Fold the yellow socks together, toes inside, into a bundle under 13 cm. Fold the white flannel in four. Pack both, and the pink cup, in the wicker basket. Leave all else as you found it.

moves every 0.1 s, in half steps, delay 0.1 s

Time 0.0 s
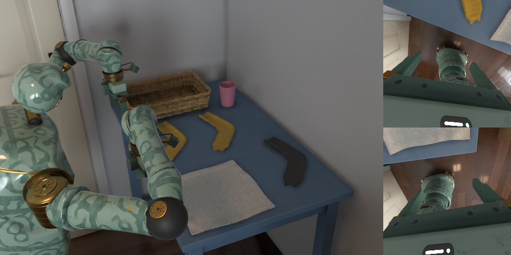C531 R461688482500600501547500412110e479654416 L428677572500600500548500412110e376637620

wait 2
R500498500 B503501499
B506503498
L500500500 B509504497
R498500501 B511505496
B514507495
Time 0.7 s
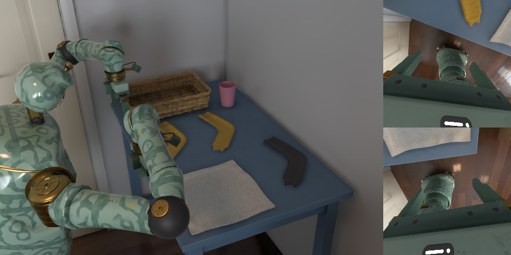C531 R462688484500600501546500411110e481654417 L430677574500600500547500412110e378637622

B516508494
B518508493
B520509493
B522510492
B523511492
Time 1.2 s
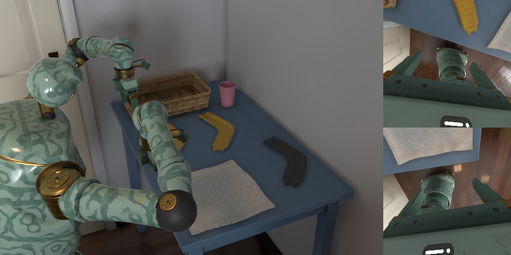C531 R469688489500600501544501410110e486654423 L439677580500600500545500411110e390637631

B524511492
B524511491
B524511491
B524511491
B523510492
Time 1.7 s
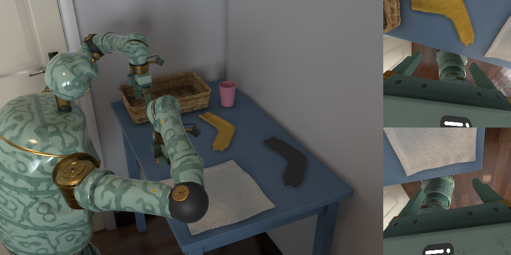C531 R477688497500600501541500409110e493654430 L451677588500600500542500409110e403637641

B521510492
B520509493
B518508494
B516508494
B514507495
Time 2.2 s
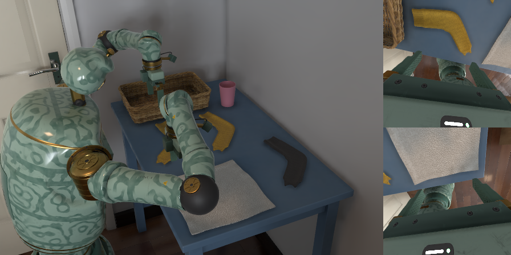C531 R484688502500600501539500408110e497654434 L460677594500600500540500408110e412637647

B512505496
B509504497
B506503498
hold
hold
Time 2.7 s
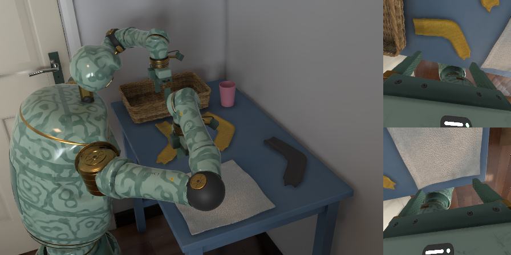C531 R488688505500600501537500407110e500654437 L465677598500600500538500408110e418637651

hold
hold
hold
R506506523500506500495 L510508514500484500494
R515512548500512500485 L524518529501468498483
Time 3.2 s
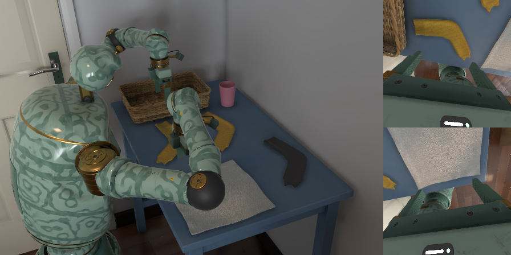C531 R489688506500600501537501407110e500654437 L465677598500600500539500408110e418637651

R524520574500518500500 L540530547501450498500
R532526593500524500490 L549538557501438498489
R535528605500526500500 L554542562503430495500
R535530606501526498490 L557544563503428495488
R535530606501528498500 L557542565503426497500
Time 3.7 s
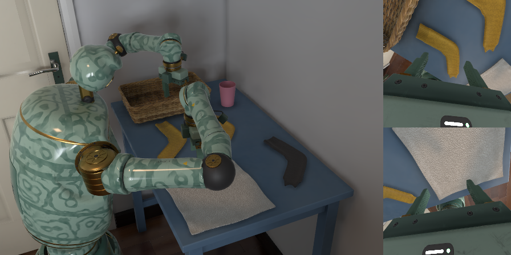C531 R496694528499600500518500402075e508656457 L477687612501600502580500441070e419642653

R536528608501528498490 L557542565503426497489
R536530610502528499500e502522599 L557544565505426496500
R536530610502528499490e495524601 L558544567506426498488
R536530608501528498500e486520601 L560544567506426498500
R536528608501526498491 L559542565504426499490
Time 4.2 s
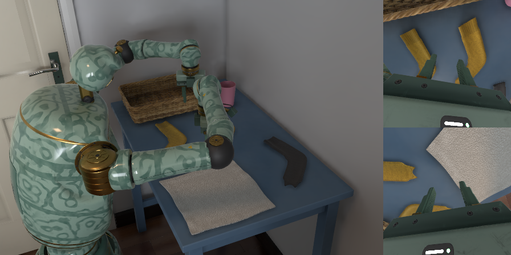C531 R506703557499600499492499400055e509661484 L492699630499600506600501504047e424649652

R535528605501526498500 L554542562504430499500
R533526597503524497496 L551540557504434501495
R527520577503520497500 L541530545504448501500
R519512555501514498500 L529520531504462499500
R510504528 L515508517503480497500
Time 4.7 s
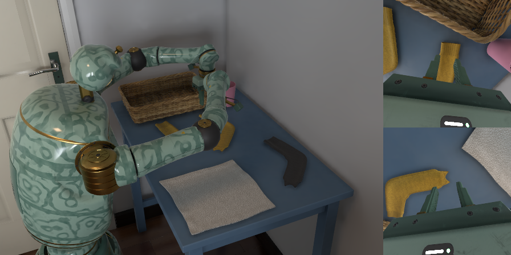C531 R515710581499600499472499404042e501663510 L505709644493600507582501558032e435656646

R503500510
hold
R500498500502500499500
hold
hold
R498498499 L499498498
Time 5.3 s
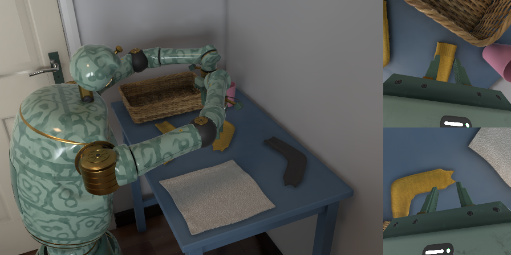C531 R516710584500600500470500405042e499663514 L506710646494600508578500562032e437657645

hold
hold
hold
R499524498 L497524497
R501550496 L496550495500498500500
R501562496500498500500 L497562497
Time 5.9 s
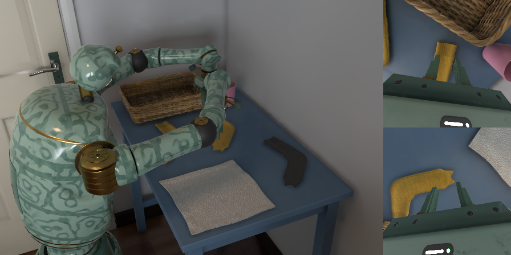C531 R516712584500600500470500405042e499664514 L506711645494600508578499562032e437658645

R501554498 L497556497500498500500
R499546498e499538496 L497546497
R498538499 L499536498
R498522499 L500520500
L500508500
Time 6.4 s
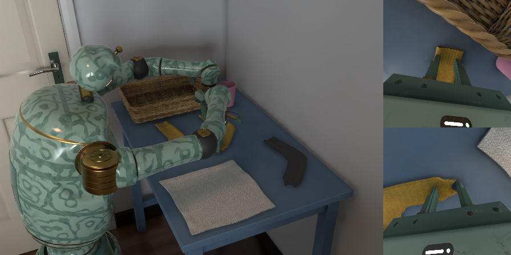C531 R516725583501600501471501404042e500673512 L506726644494599508578500563032e437666645

hold
hold
R499510498 L500504500
R499506498496500501494 L500506500500500500494
R499504502
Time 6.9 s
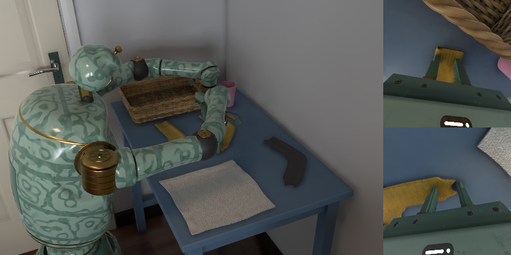C531 R516725583501600501471501404036e500673512 L506726644494600508578499563030e437666646

R499504504498500501494 L500506500500500500494
R502504508 L501506502501500502494
R503504510499500502494 L501506502501500502494
R503504510 L499506502500500500494
R503504510498498501494 L498506501500500500494
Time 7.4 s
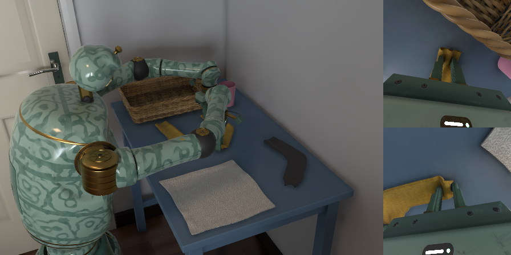C531 R516725585500600501471501404024e499673514 L506726644494600508578500563014e437666645

R503504512 L498506501500500500495
R503504512500500500494 L500506500500500500496
R503504512 L501506502501500502497
R503504510498500501496
L498506501500500500497
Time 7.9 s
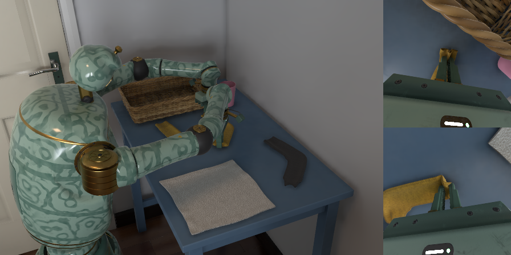C531 R517725587500600501471501404005e497672518 L506726644494600508578500563004e437666645

R501504502499500498497
hold
hold
R488482495 L489482497
R475458490498502501500 L478456494501500502500
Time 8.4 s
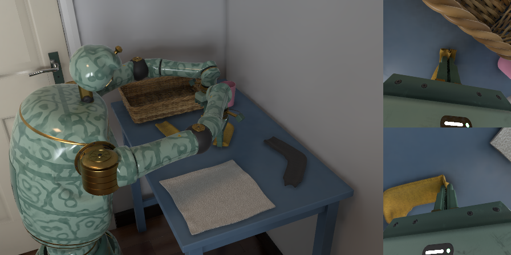C531 R517724588500600500471500404003e496672519 L506726644494600507578500563003e437666646

R457438481 L461430486501502502500e467468524
R443434472500504500500 L446424476501504502500
R425448462501506502500 L436442470499506502500
R411464454499508502500 L431462467499506502500
R403482448499508502500e517512462 L426482464499506502500
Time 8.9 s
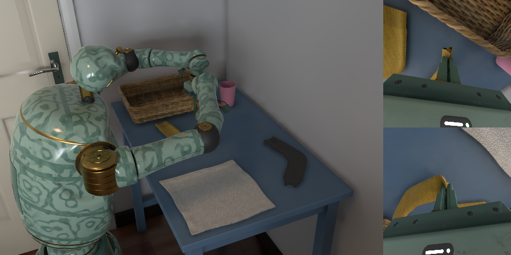C531 R503711581501600501468501405003e501666510 L494711639494600508580500560003e428659652

R400494445499508502500e512522470 L423494461499508502500
R401504448499506502500e507524481 L423504463499508502500
R405510456499506502500e502526493 L425512467499506502500
R414518467e495530505 L425524477499504502500
R424526479e490532515 L427534485
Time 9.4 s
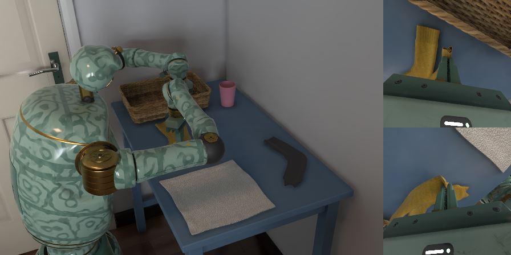C531 R478710569501600501462501408003e504671503 L474711630495600508583500555003e414659659

R437534488498502501500e488528518 L437542490
R450540493e492518515 L450546493
R464540495 L464544495
R472538497501500502527 L474538497500500500527
R485522498 L485522498
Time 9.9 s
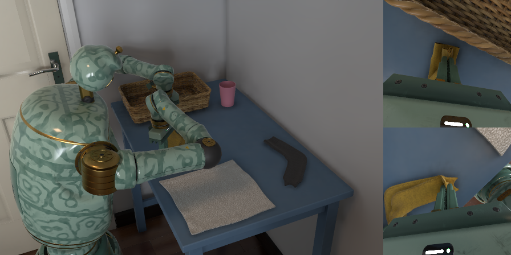C531 R464720567500600500461500408009e502677507 L461722628494600508583501555006e403665662

hold
R499498498
L500498500
hold
hold
R497480497 L498476499
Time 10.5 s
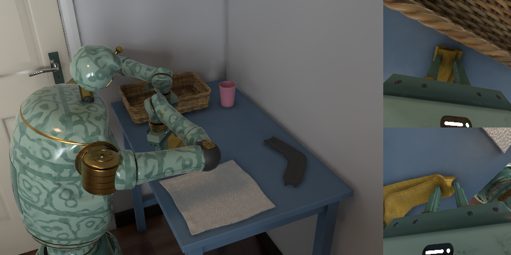C531 R463722566500600500461500408030e502679507 L460724628494600508583501555030e402666663

R496460493500500500503 L498452499500504500500
R495444491501500498500 L495440497499516498500
R498440492503500497509 L493442496499530498503
R500452500508500498500 L490458494499550498500
R501470504510500497500 L487478491497564497500
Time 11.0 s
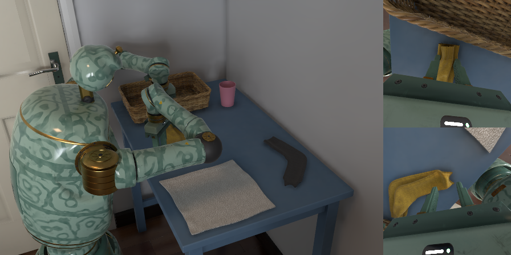C531 R462710565501600503461503408042e503672507 L459711627497600508591500541033e400661663

R501486504 L487492491497570497500
L487496491497572497504
L487498489495574497500
L485498490493574498500
L485498492493572498500
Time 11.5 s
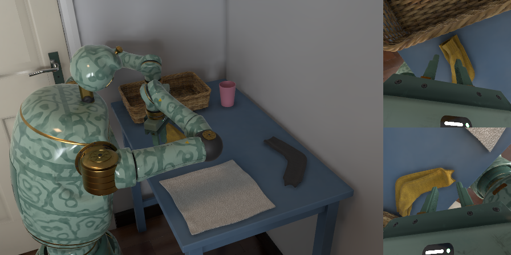C531 R463708566502600506461507408042e503670506 L455709625504600504597497476037e394659663

L485498492496572499504
L487500491496570499500
L487500491494566502500
L490500492496552501500
L493500496498536501500
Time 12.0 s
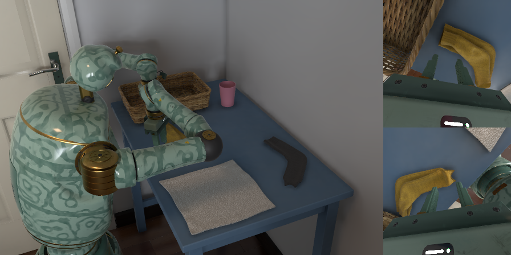C531 R463708566502600506461506408042e503670506 L452709623504600496564494424041e389660664

L495500497498518501500
hold
L499498498500500500500
hold
R498504499
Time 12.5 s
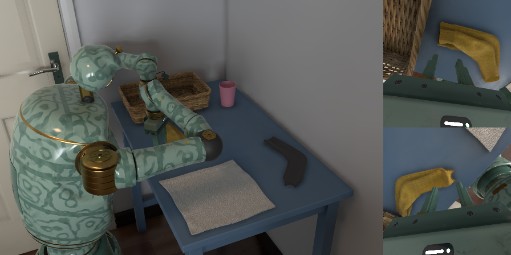C531 R463708566502600506461506408042e503670506 L451709622504600494555493417041e388660664

R498526501
R498550501e497540497
R498560501e496548495 L500500500
R498558501502498499500e496542493
R499550498
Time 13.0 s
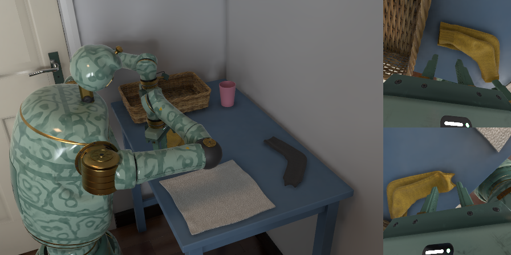C531 R462718566502600506461506408042e503677506 L452710622504600494555493417041e388660664

R499538498500500500494
R501522502
R500508506500500500494
R502504508
R503504510500500500494
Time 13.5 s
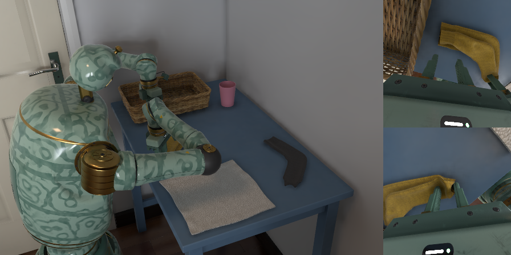C531 R463725567502600507462507408030e502682505 L451709622504600494555493417041e388660664

R505504509
R505504509500500500494
R505504511
R503504510498500501494
R503504510
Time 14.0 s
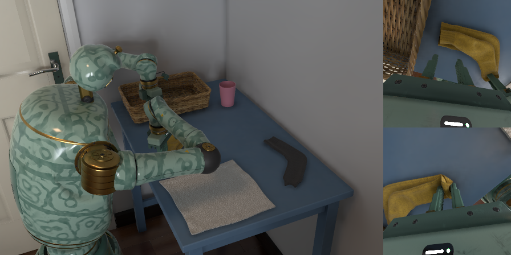C531 R464724569503600507462507408011e502681506 L451710622504600494555493417041e388660664

R504504507500500500496
R504504505
R501504502500500500497
hold
hold
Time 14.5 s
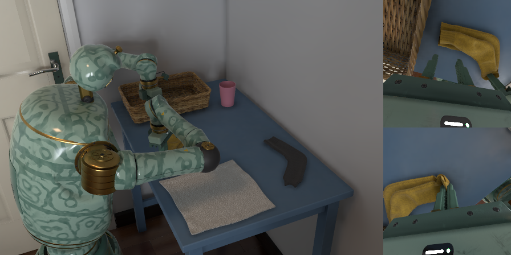C531 R464724571502600507462507408004e501681507 L451710622504600494555493417041e388660664

R497496482
R494488464
R491488453
R490492449
R492494448
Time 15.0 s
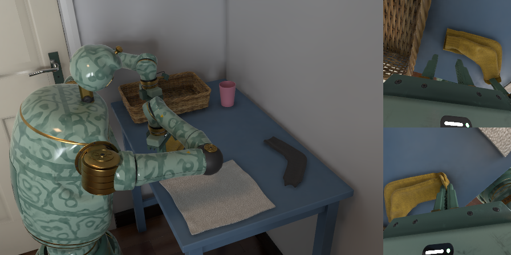C531 R463723563503600507462508408004e503680503 L452709622504600494555493417041e388660664

R492490455498498501500
R496470478501488498500
R500448506505478496500
R503444534508476498500
R507452554508474498500
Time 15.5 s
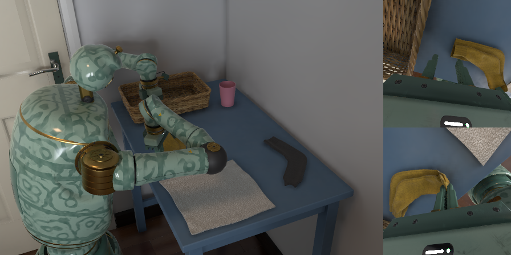C531 R462715558503599510472510405004e506676498 L451709622504600494555493417041e388660664

R510464566508474498500
R512476573508476500500
R512492575508476500500e485500535
R512506575510476499500
R511526570512474499500
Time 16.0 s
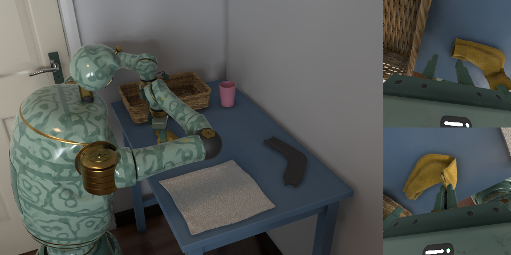C531 R465709577501599516494516402004e503669507 L451710622504600494555493417041e388660664

R509540562512472499500
R506548544510474499500
R503546526509478502526
R501530510
R501510502502496499500
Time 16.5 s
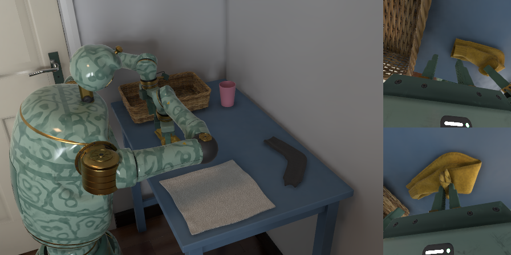C531 R467719589496597524515524404025e500676511 L452710622504600494555493417041e388660664

hold
R498498501
hold
hold
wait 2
R497476505
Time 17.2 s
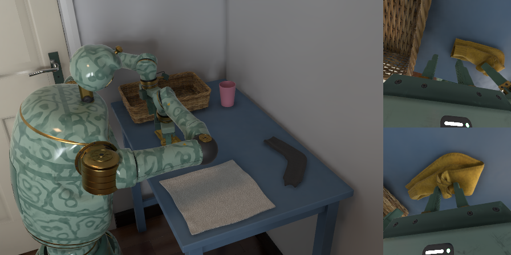C531 R467719589496597524516524404030e500677511 L451710622504600494555493417041e388660664

R499452511e497476511
R512438507500506500500
R531438492498514501503 L499498498
R559454465494526500500 L506494486
R582472444492536500500 L513490472
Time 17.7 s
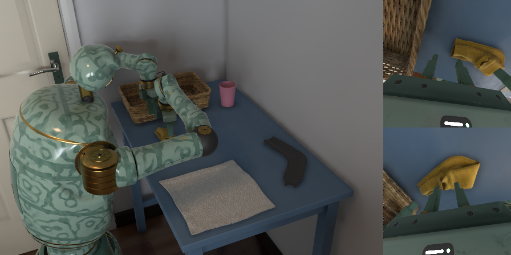C531 R472706589498597523509524403033e500670512 L452709622504600494555493417041e388660664

R596484432492540500500 L516496469
R596488428492542500503e527490431 L515506471
R596492428490542501500e521494434 L508506483
R596494428490542501500
R597496430490542503500
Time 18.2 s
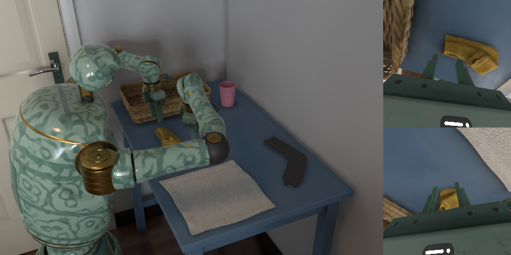C531 R497703571504599515472516405036e507665495 L455710616504600495555493417041e396659663

R597500430490542503503
R599504429490542503500
R596506428493540504500
R596508428493540504500e505502457
R597510430493540504503e503504466
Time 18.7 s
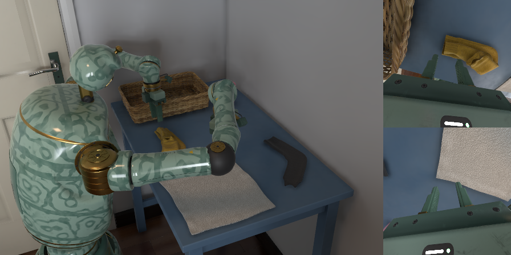C531 R523704552504600507438508422039e510663479 L455709616504600494555493417041e396659663

R594514433493540504500
R586514437493538504500
R567512449495530504500
R548508464497520503500
R526504482498510501500
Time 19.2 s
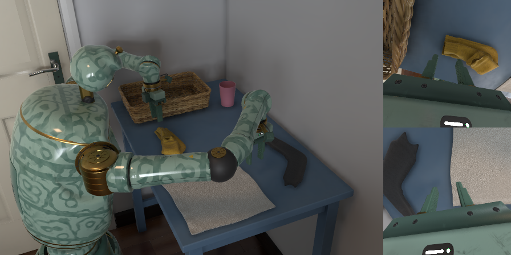C531 R545707536500600500416500445042e510663473 L455709616504600494555493417041e396659663

R509500493499504498500
hold
hold
L506526500500506500500
L513552503500510500500
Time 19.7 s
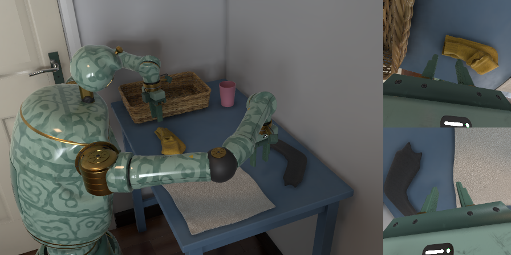C531 R547708534500600500415500448042e510663473 L455710616504600494554493416041e396659663

L513562503500510500500
L511558503500508500500
L506548500
R498498501 L502538499499502498494
L501522498
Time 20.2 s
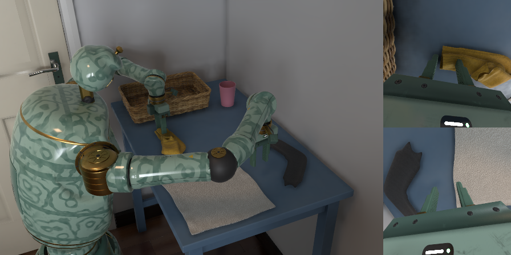C531 R547708534500600500415500448042e510663473 L458725616503600494548493413041e399665663

L501508496500500500494
L502508493502500501494
L502508491502500501494e512494499
L502508491501500502494
L504508491501500502494
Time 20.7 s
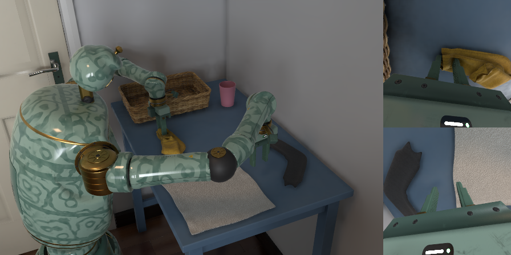C531 R547707534500600500415500448042e510663473 L459726615504600494548493413023e400665663

L504508491501500502494
L503508489502500499494
L503508489502500499494
L504508491500500500495
L502508493501500502496
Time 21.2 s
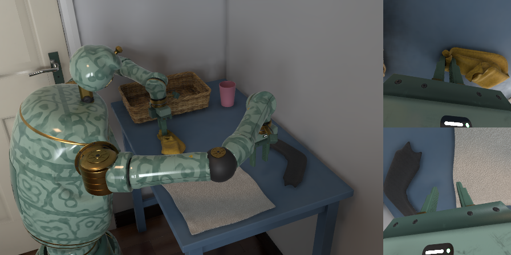C531 R547708534500600500415500448042e510663473 L460725612504600494548493412010e403664662

hold
L499508498500500500497
hold
hold
L500486494498504499500
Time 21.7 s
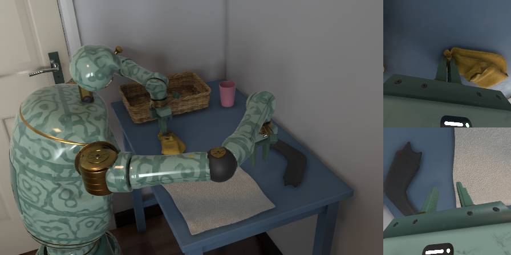C531 R547707534500600500415500448042e510663473 L461725612504600494548493412005e404664662

L502464485495510497500
L507446473493514498500
L511440464491514498500
L516446454491514496500
L518456445491514496500
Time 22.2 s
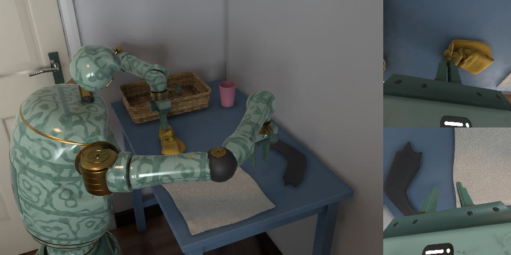C531 R547707534500600500415500448042e510663473 L463714606505599488539487409005e406661661

L520468438491514496500
L523478433491514496500
L525492431491516496500
L523506432491516496500
L521526440489516497500
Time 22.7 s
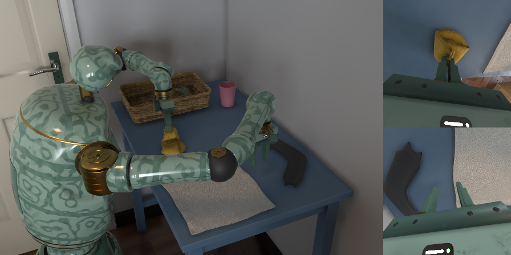C531 R547708534500600500415500448042e510663473 L469709589505598480526479406005e419659657

L519542449489518497500
L513548465489516497500
L506544478491512498517
L502526483
L501508481498502499518
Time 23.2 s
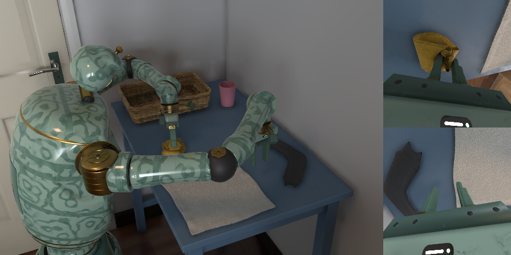C531 R547708534500600500415500448042e510663473 L473719578503596471513471405022e427667653

L501498481
L502498483
hold
hold
hold
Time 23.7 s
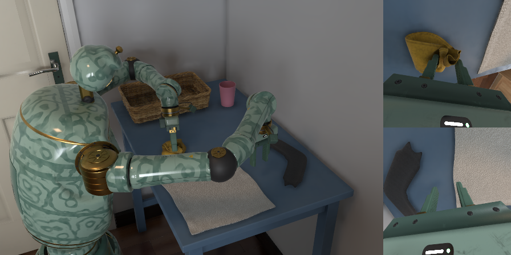C531 R547708534500600500415500448042e510663473 L473719575504595470513470405040e430668651

R499492480500510500500 L498476492
R498488461500518500500 L502452485
R496494454500520500500 L510434483502492499500
R495506460500518500500 L521430486504478501500
R498508476 L542434495507456502500
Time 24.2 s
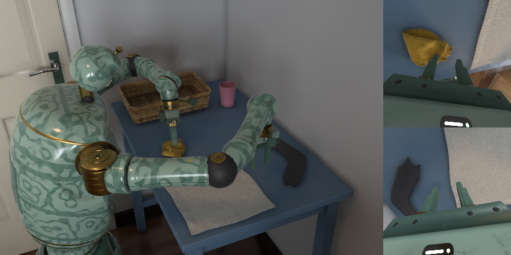C531 R546707527500600500409500458042e510663467 L475709572505596471517471406040e432663649

R500504492500504500500 L559442503509438504500
R499500498 L569452508510428506500
L569464510510426506500
L569478508510426508500
L569488508508426508500
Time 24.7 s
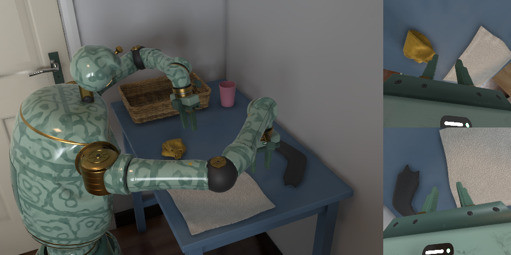C531 R546708525500600500408500461042e510664464 L491696573513598486569481430040e441652640

L571498510507424509500
L572510511505424509500
L571522510503426512500
L571534510503426512503
L569544510501428510500
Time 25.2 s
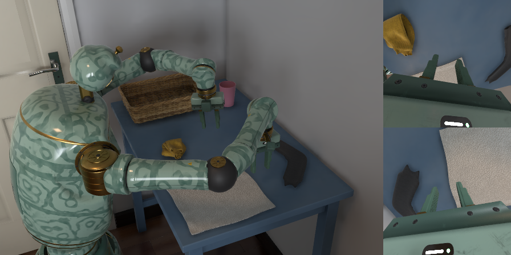C531 R546708525500600500408500461042e510664464 L512700576506600499600494497040e453650623

L565548509500432508500
L552544509500446506500
L535534505499464504500
L518518503498482501500
R498498501 L504506501499494498500
